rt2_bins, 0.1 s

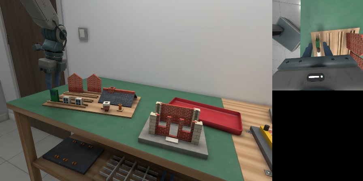R 379 428 93, -13 12 -98, 68 73 -1, 37. Camera 361 -291 305, 50 80 -33, 85 -52 5

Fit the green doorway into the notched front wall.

0 128 128 122 128 128 128 168
